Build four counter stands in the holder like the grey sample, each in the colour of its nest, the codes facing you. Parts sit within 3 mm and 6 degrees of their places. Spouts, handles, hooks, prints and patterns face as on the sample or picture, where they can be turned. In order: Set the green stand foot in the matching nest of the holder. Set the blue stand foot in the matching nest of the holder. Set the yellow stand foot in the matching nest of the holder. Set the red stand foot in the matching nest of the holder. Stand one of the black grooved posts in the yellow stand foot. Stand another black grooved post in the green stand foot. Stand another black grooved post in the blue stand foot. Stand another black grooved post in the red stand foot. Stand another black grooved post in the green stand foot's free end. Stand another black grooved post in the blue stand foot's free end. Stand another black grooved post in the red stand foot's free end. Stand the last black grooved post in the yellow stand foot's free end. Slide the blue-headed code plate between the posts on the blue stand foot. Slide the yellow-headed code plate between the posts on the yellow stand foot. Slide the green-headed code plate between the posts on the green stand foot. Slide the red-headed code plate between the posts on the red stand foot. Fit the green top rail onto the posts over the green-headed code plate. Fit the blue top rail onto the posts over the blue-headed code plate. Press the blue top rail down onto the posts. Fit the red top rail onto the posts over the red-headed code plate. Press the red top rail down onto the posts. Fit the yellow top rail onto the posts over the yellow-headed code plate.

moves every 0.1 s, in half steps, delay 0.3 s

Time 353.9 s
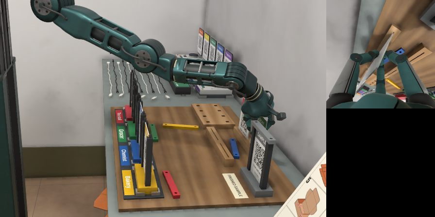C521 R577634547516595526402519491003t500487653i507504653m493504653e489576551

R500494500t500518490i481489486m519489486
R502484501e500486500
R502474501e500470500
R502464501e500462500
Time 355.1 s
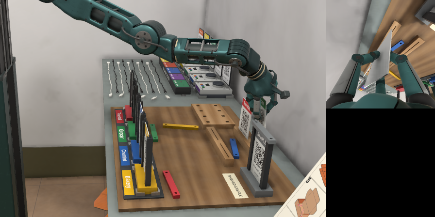C521 R578617547516595526402519491000t500490652i506503652m494503652e489562552

R500460500e500462500
R500462500e500462500
R500462500e500462500
R499464502e500462500
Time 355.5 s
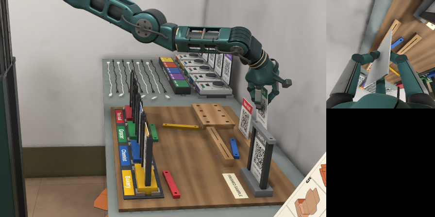C521 R578608547516595526402519491000t500490652i506503652m494503652e489554552

R500462500e500460500
R500462500e500462500
R500460500e500464500
R500464500e500464500
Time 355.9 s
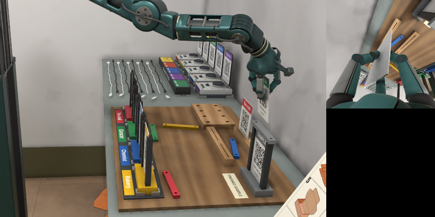C521 R577600547516595526402519491000t500490652i506503652m494503652e489545552

R500466500e500464500
R500466500e500464500
R500464500e500464500
R499466502e500464500
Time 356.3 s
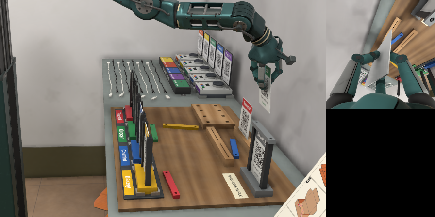C521 R578592547516595526402519491000t500490652i506503652m494503652e489537552

R499464502e500462500
R500466500e500460500
R500474500e501460498
R500484500e500474500
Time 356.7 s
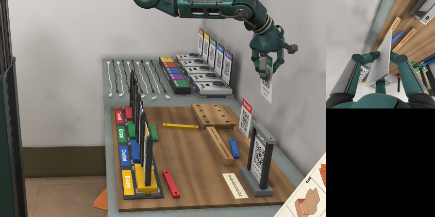C521 R578584547516595526402519491000t500490652i506503652m494503652e489529552

Re500490500
hold
hold
hold
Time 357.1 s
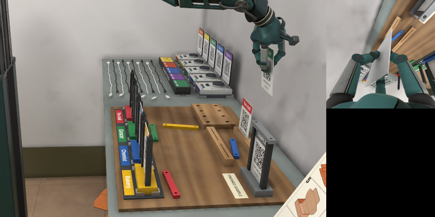C521 R577579547516595526402519492000t500490652i506503652m494503652e489521552

hold
R484502504
R465504512
R450510519
R440510523
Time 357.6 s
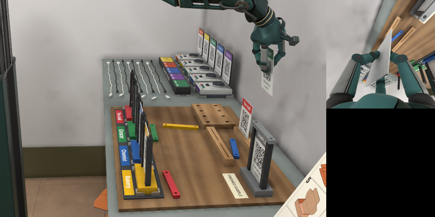C521 R577579547516595526402519491000t500490652i506503652m494503652e489521552

R426514529500498504500
R414514534
R405518537499498506500
R394520540499496509500
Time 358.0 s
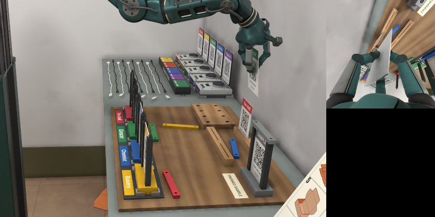C521 R566582551516595526402519491000t500490652i506503652m494503652e479540555

R387520544499496509500
R385522544
R385522544500498500500
R385522544499498497500
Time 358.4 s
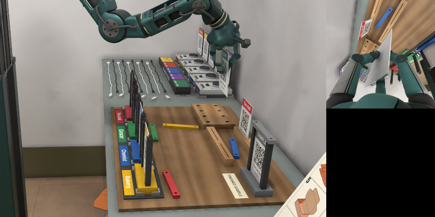C521 R544586560511596526402514489000t500490652i506503652m494503652e464557561

R383522543500498496500
R384520542500500496500
R381516538
R382510533
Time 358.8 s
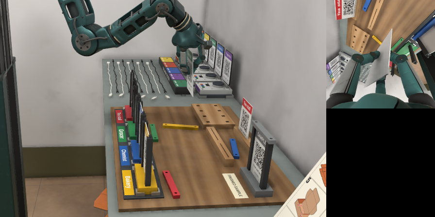C521 R518591569512596525402515489000t500490652i506503652m494503652e443570568

R391502525502498504500
R406494515501498505500
R430492506499498509500
R455492502500498512500
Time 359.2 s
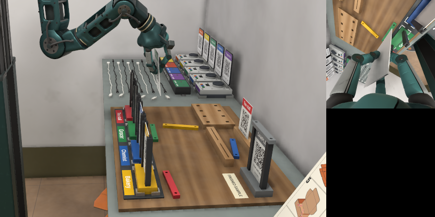C521 R493593578514596525402517489000t500490652i506503652m494503652e416575576

R479496500501498510500
hold
hold
hold
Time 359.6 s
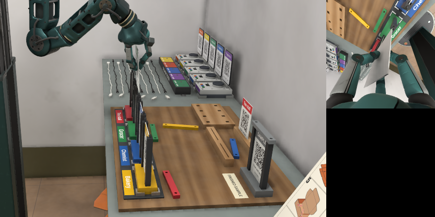C521 R478592579508596525401511488000t500490652i506503652m494503652e405575580

hold
R506502501500500504500
R511504502499502509500
R509506501
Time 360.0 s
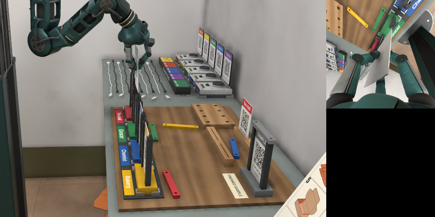C521 R478592579507596525401510487000t500490652i506503652m494503652e406575580

R504506500
hold
hold
hold
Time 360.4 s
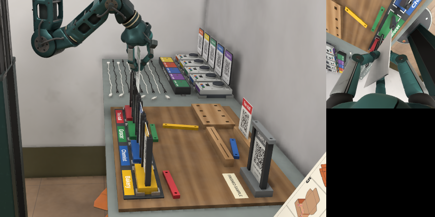C521 R480593579503597525401506488000t500490652i506503652m494503652e409575578

hold
R501500498
hold
hold
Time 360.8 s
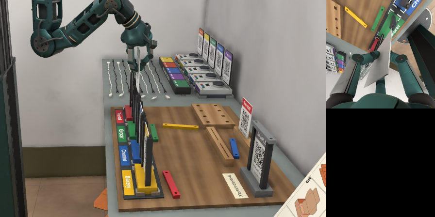C521 R480593579503597525401506488000t500490652i506503652m494503652e408575578

hold
R499502502
R500506500
R500508500
R500506500
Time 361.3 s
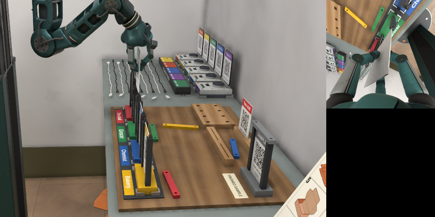C521 R480593579503597525401506488000t500490652i506503652m494503652e408575579

hold
hold
R500510500
R500522500
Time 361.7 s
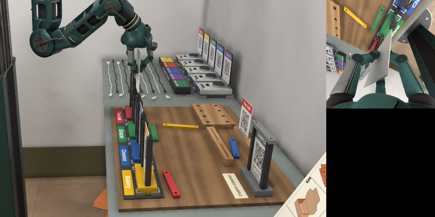C521 R480594579503597525401506488000t500490652i506503652m494503652e407575579

R500532500
R500540500
R500552500
R500560500
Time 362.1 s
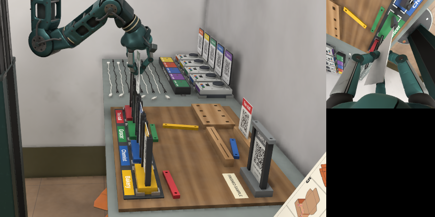C521 R480596579503597525401506488000t500490652i506503651m494503652e406575579

R499572495
R501584491
R502588489
R503584488498500503500
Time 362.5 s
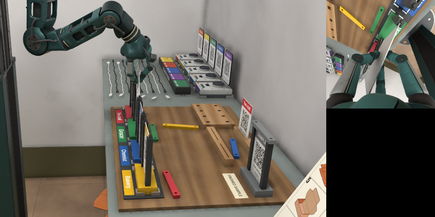C521 R480604580504596526401507488000t500490652i505503651m494503651e402574580

R501580491
R498576496
R495564501
R508504502500500500500
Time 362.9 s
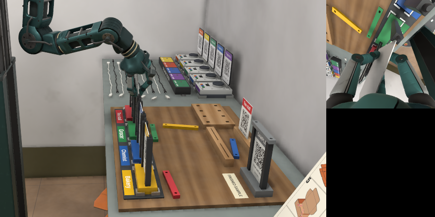C521 R480617580505596526401508488000t500491652i505503651m494503651e399574582

hold
hold
hold
hold
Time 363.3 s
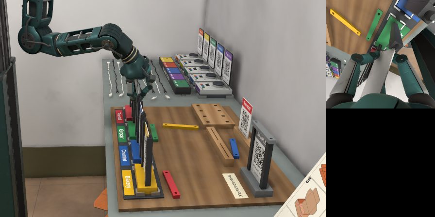C521 R480619579506596527401509488000t500490652i505503651m494503651e398574582

R500508500
R502504501
Ri483490488
R500502500
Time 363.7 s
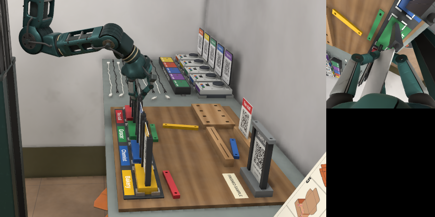C521 R481619579506596527401510488000t500490652i505503651m494503651e398574582

R498500499499500502500
R498496499
R500492500i482490488
R500488500
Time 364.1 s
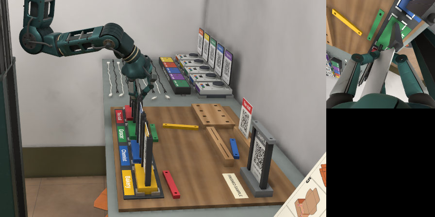C521 R481619579506596527401509488000t500490652i505503651m494503651e398574582

R500486500
R498482499
R498480499
R498476499
